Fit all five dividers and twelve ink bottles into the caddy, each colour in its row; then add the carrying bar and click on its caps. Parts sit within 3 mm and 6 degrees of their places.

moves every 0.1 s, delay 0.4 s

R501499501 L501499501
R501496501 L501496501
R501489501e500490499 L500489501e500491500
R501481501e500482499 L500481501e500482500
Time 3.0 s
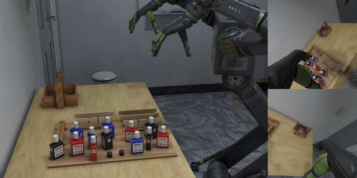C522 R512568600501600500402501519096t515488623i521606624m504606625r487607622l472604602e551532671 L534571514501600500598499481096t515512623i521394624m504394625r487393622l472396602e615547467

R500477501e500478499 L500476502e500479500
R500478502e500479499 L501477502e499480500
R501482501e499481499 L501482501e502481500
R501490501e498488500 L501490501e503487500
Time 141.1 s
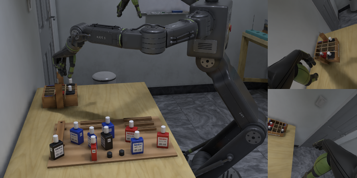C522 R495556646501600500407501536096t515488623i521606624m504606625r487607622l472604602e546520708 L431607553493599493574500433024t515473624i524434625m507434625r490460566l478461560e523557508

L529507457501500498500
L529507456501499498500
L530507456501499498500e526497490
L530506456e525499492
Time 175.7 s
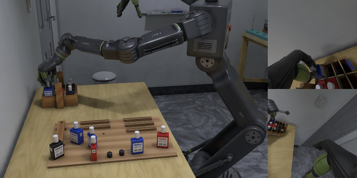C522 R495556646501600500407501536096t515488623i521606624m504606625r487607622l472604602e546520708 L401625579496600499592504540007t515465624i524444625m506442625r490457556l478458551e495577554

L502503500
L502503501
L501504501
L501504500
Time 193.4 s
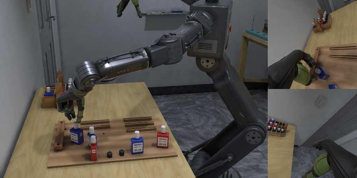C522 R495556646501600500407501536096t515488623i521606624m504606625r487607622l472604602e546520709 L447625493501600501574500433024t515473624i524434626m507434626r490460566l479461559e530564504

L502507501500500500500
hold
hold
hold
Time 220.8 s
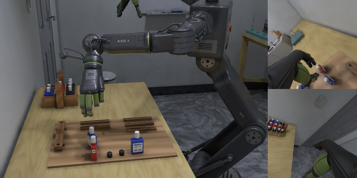C522 R495556646501600500407501536096t515488623i521606624m504606625r487607622l472604602e546520709 L463610475502600500493500600024t515472625i524434625m506433625r490460566l479461559e538555499

L502517500499499501500
L501505501
L502499501500500500500
hold
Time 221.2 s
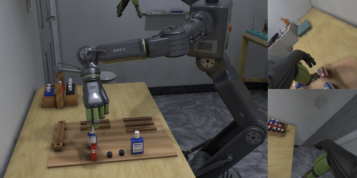C522 R495556646501600500407501536096t515488623i521606624m504606625r487607622l472604602e546520709 L466621468503600501472500596024t515472625i524434625m506433625r490460566l479461559e533558502

hold
hold
L501498501
L500498502
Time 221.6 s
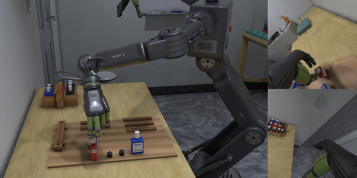C522 R495556646501600500407501536096t515488623i521606624m504606625r487607622l472604602e546520709 L466625468502600501472500596024t515472625i524434625m506433625r490460566l479461559e533559502

hold
hold
L502506500499499501500
L501513501499498502500
L501515501
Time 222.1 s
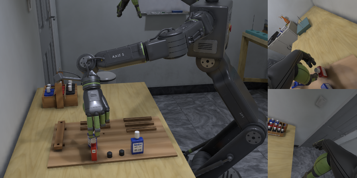C522 R495556646501600500407501536096t515488623i521606624m504606625r487607622l472604602e546520709 L466625469502600501472500596024t515472625i524434625m506433625r490460566l479461559e533559502

L501513501
L501507501
hold
hold
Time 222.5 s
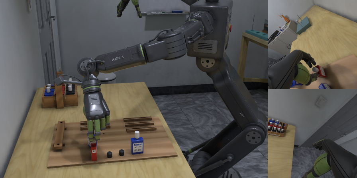C522 R495556646501600500407501536096t515488623i521606624m504606625r487607622l472604602e546520709 L466629469501600500470500596024t515472625i524434625m506433625r490460566l479461559e532559502

L502498500
hold
Lt501497499i499501500
Lt501492498i499503499m500502499r500500499l500500499
Lt500495500i500504500m500504500r500500501l501500500
Ll500500501
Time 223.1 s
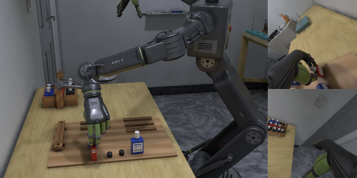C522 R495556646501600500407501536096t515488623i521606624m504606625r487607622l472604602e546520709 L466632469501600500470500596024t515472625i524434625m506433625r490460566l479461559e532560503

Li500503501m500503501r500500501l500500501
Lt500497500i500504500m500504500
Lt500496500i500505500m500504500
Lt500496500i500505500m500505500
Lt500501500i500501500m500502500
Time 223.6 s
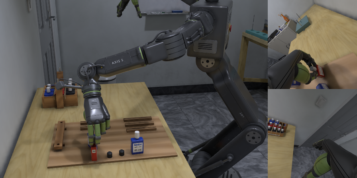C522 R495556646501600500407501536096t515488623i521606624m504606625r487607622l472604602e546520709 L466632469501600500470500596015t515467624i524437625m506437625r490460566l479461560e532560503

Lt501496498i499501499m500501499r500500499l500500499
Lt501491497i499503498m500502498r500500497l501500498
Lt501487496i499505498m500504498l501500497
L502490500t501489497r500500497
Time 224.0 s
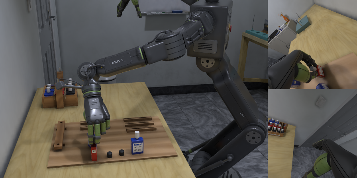C522 R495556646501600500407501536096t515488623i521606624m504606625r487607622l472604602e546520709 L466632469501600500470500596010t515465625i524441626m506440625r490460566l479461560e532560503

L502475501r500500497l501500497
L502459501500501500500t500491497r500500497
L502449501500504500500r500500497l501500498
L500445504500507500500m500505497r500500497l500500498
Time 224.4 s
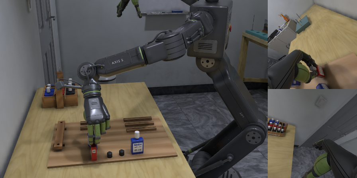C522 R495556646501600500407501536096t515488623i521606624m504606625r487607622l472604602e546520709 L466632469501600500470500596008t515463624i524441625m506440625r490460564l479461558e532560502

L497447511500510500500
L494456520500512500500r500499497l500500498
L491470527500514500500
L486483536500515500500
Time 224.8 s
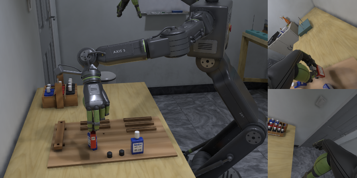C522 R495556646501600500407501536096t515488623i521606624m504606625r487607622l472604602e546520709 L466613469501600500474500597007t515463624i524441625m506440625r490460561l480461555e536556500

L483491545499515500500t501491497m500505498r499499499l500499499
L482495549499515500500
L480496551500514500500e481505509
Re499499498 L480496551500513500500r500499499l500499499e479503512
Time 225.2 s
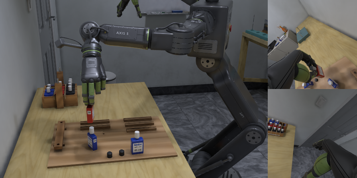C522 R495556646501600500407501536096t515488623i521606624m504606625r487607622l472604602e546520709 L463598476501600500490500600007t515463624i524441625m506440624r491460558l479461553e538554500

L480497552500514500500
L481496551500514500500
L481497551500513500500r500498499l500499499
L481497552500513500500
